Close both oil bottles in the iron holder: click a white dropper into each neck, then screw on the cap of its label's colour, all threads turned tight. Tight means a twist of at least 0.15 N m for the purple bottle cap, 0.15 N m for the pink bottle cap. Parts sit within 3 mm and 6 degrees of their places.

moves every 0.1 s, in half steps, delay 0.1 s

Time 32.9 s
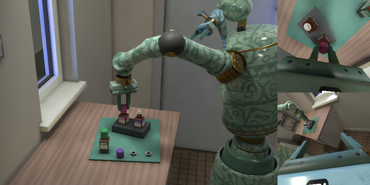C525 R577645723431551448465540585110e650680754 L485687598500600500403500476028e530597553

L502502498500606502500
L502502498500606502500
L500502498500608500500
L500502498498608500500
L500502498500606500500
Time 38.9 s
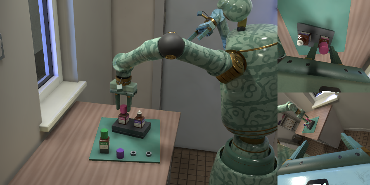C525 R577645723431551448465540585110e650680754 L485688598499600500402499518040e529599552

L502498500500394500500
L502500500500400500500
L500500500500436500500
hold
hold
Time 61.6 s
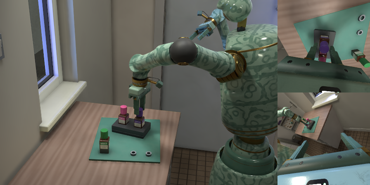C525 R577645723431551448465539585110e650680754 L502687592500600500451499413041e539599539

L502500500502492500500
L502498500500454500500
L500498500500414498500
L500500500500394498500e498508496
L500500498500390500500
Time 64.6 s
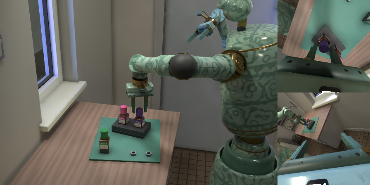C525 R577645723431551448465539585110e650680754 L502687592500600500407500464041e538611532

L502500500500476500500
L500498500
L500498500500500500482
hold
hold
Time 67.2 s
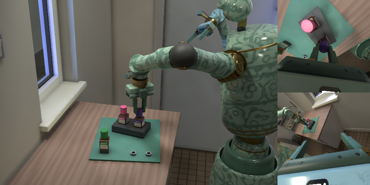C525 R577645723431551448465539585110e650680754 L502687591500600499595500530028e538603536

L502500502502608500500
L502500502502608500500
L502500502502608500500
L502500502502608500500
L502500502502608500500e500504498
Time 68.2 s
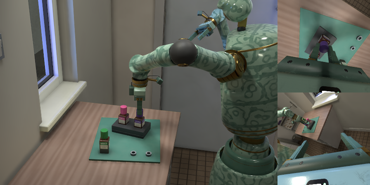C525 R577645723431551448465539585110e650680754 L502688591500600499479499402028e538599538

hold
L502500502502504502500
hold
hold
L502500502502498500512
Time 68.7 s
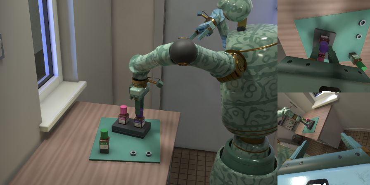C525 R577645723431551448465539585110e650680754 L502688592500600499461499408028e538599538

hold
hold
hold
L500500500500492500500
L500500500500458500500
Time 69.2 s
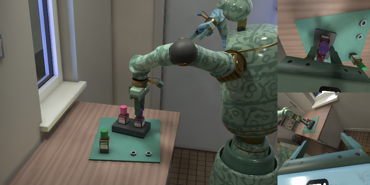C525 R577645723431551448465539585110e650680754 L502688592500600500462500408040e538600538

L500498500500418500500
L502498500500398500500e500508496
L502500500500396500500
L500500500500396498500
L500498500500394498500
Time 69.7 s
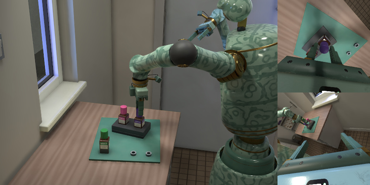C525 R577645723431551448465539585110e650680754 L502688592500600500529500404040e538601538

L502498500500394500500
L502500498500396500500e501512492
L500500498500396500500
L500500500500394500500
L500498500500394500500
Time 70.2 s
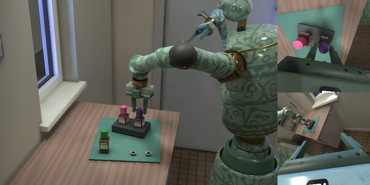C525 R577645723431551448465540585110e650680754 L502688592500600500598500480040e538602537

L502498500500396500500
L500500500500396500500e499510494
L500500500500394500500
L502500500500394500500
L502498500500396500500
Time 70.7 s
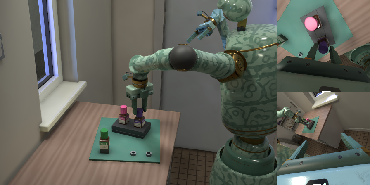C525 R577645723431551448465539585110e650680754 L502688592500600500578500562040e538604536

L502498500500396500500
L500500500500394500500e499512494
L500500500500394498500
L500500498500396498500
L502498498500396500500
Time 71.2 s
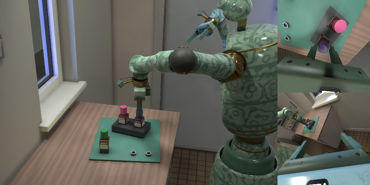C525 R577645723431551448465540585110e650680754 L502688592500600500493500600040e538606535

L502498500500394500500
L500498502500394500500e499512494
L500500500500396500500
L500500498500396500500
L502498500500402500500
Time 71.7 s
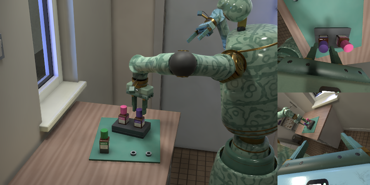C525 R577645723431551448465539585110e650680754 L502688592500600500409500542040e538609533

L502500500500438498500
L500500500500476498500
L500500500500496500500
L502498500500500502483
hold
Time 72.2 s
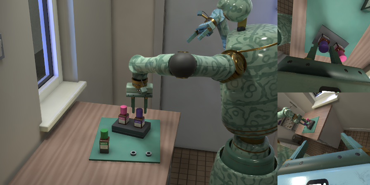C525 R577645723431551448465540585110e650680754 L502688592500600500400500505040e538609533

hold
hold
L500498500500508500492
L500498500500544500500
L500500500500582500500
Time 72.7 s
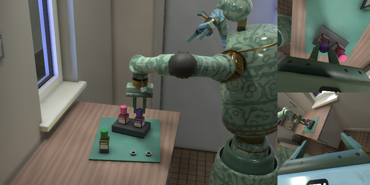C525 R577645723431551448465539585110e650680754 L502688592500600500402500518028e538609533

L500500500500602500500
L500500500500604502500e500496502
L500500500500604502500
L500500500502606502500
L498500500502606502500
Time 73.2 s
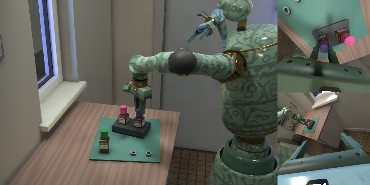C525 R577645722431551448465539585110e650680754 L503688592500600500449501586028e538607534

L498500500500606502500
L498500502500606502500e500494502
L498500502502604502500
L498500502502604502500
L500500502502606502500
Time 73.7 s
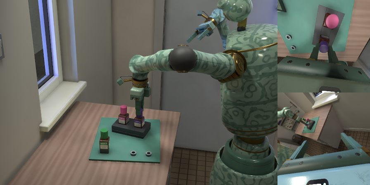C525 R577645722431551448465539585110e650680754 L502688592500600499551500586028e538604536

L500500502502606502500
L500500502502606500500
L500500502502606500500e500500500
L500500502502604500500
L500500502502606502500
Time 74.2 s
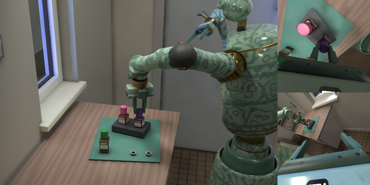C525 R577645723431551448465539585110e650680754 L502688592500600500600500506028e538603537

L502502502502606502500
L502502500500608502500
L500500500500606502500
L498500500500590502500
L498500500500572502500
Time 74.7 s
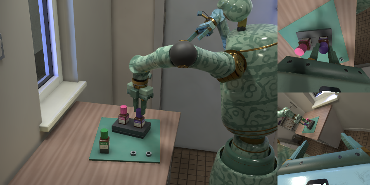C525 R577645723431551448465539585110e650680754 L503688592501600500566500425028e538601538

L498500500500566502500e500500500
L498500500500562502500
L498500502500540502500
hold
L500500502
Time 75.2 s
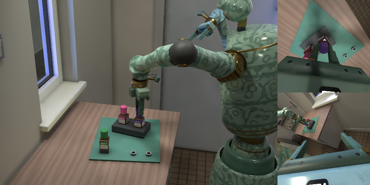C525 R577645722431551448465539585110e650680754 L503688592500600499531499405028e538600538

hold
L500500502502504500490
L500500502502524500500
L500500502502540500500
L498500502500532502500
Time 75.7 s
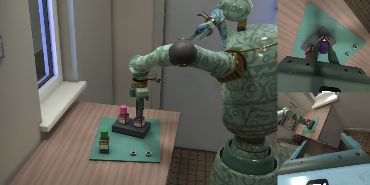C525 R577645723431551448465539585110e650680754 L503688592501600500517499401028e538600538

hold
hold
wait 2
L496500502502502502500
L496500502502500502516
hold
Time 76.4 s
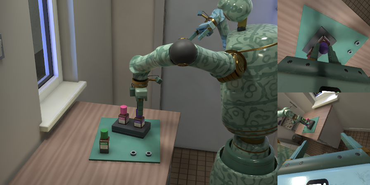C525 R577645723431551448465539585110e650680754 L503688592500600500512500401042e538600538

hold
hold
hold
hold
L506474499501498510500
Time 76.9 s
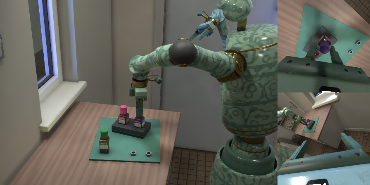C525 R577645723431551448465539585110e650680754 L502688592500600500512500401044e538600538

L512448499502498522509
L518438498501500530500e550488458
L518442498502500534514e552490460
L520444498502500536500
L526444497502500534500
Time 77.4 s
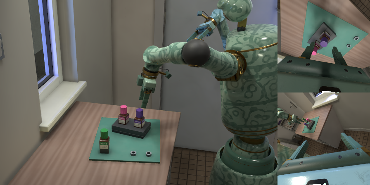C525 R577645723431551448465540585110e650680754 L506674592473596502512506401060e551597529

L530450497501500526500
L528458497502500516500
L516476498
L506492499500500502500
hold
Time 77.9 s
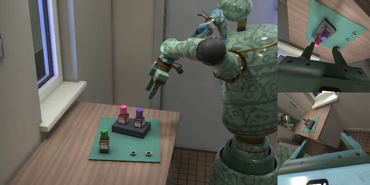C525 R577645723431551448465540585110e650680754 L511665591460591503511508401060e560594525

hold
hold
hold
hold
hold
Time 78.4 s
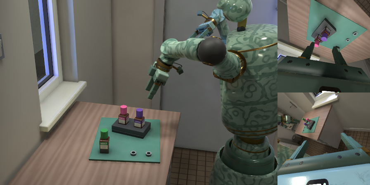C525 R577645723431551448465539585110e650680754 L511665591460591503511508401060e560594525

hold
hold
hold
hold
hold
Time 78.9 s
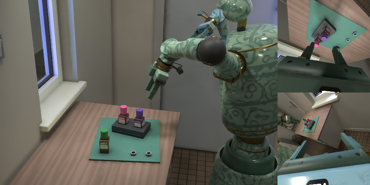C525 R577645723431551448465539585110e650680754 L511665591460591503511508401060e560594525

done
